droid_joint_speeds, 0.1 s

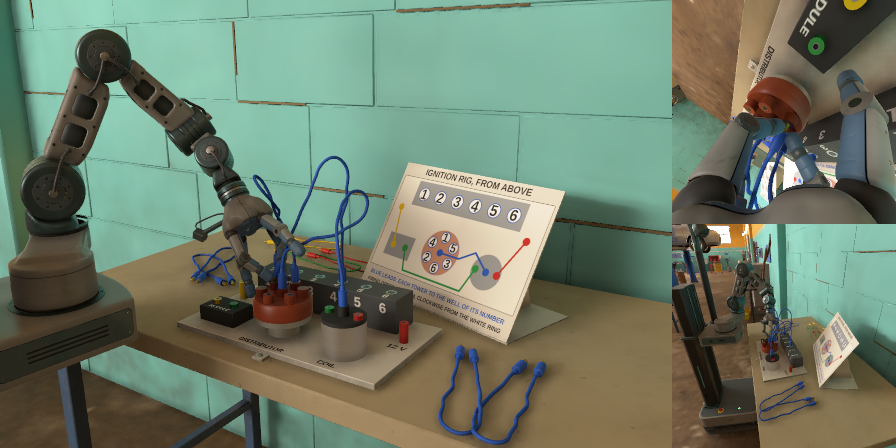R joints -60 85 18 126 36 14 -39, 396 -187 107, -1 -62 -78, 100 -4 1, 7, tips 0 -12 157, 97 0 156, 0 14 158, -97 0 156. Torso joints 576. Base. Camera -398 -1075 529, 71 65 -27, 67 -74 -2

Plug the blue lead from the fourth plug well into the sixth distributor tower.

[0.00, 0.00, 0.00, 0.00, 0.00, 0.00, 0.00, 1.00, 0.000, 0.000, 0.000, 0.000, 0.000, 0.000, 0.000, 0.000, 0.000, 0.000, 0.000, 0.000, 0.000, 0.000, 0.000, 0.00]
